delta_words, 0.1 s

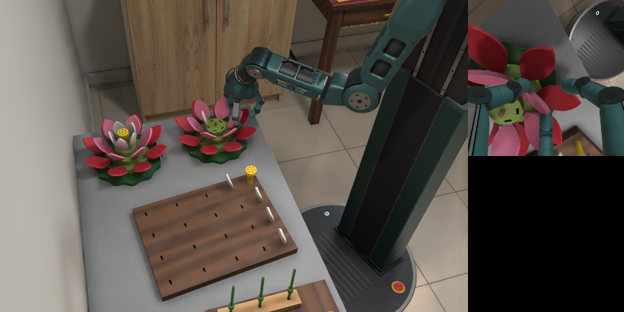R 55 965 1053, 5 100 2, 68 -2 -73, 48, tips 0 -32 153, 27 16 152, -29 17 153. Base. Camera 1057, 2 74 68, 100 -3 0

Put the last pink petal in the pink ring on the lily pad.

R down 1 close 1i500500500 B500500500
